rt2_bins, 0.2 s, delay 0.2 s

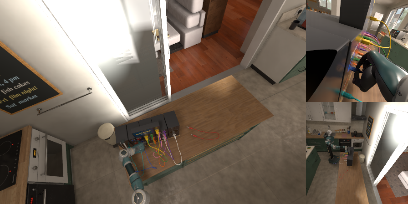R 778 -219 986, 48 -14 -87, 25 -93 28, 2, tips 16 34 106, 18 57 109, 6 46 63, -10 43 56, -22 42 51. Base. Camera 449 -499 2213, 52 14 -84, 4 -99 -14

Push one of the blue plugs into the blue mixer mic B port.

0 127 128 130 128 128 128 241 128 127 128 128 130 128 128 128 128 128 128 128 128 128 128 128 128 128
